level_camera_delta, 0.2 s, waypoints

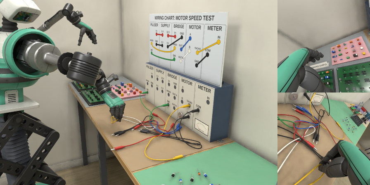R -99 458 1010, 3 100 2, 78 -1 -63, 0, tips 14 41 125, 17 50 125, 6 45 63, -10 43 56, -22 42 51. L -321 157 1489, 0 100 0, -70 0 -71, 96, tips 15 12 123, 21 -106 124, 4 -106 125, -13 -107 122, -28 -104 102. Base. Camera 510, 0 31 95, 100 1 0

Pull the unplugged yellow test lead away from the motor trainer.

R500512500500500500501t501501498i500501499m500499507r500499504l501497503 L501500500500500500500 B500500500
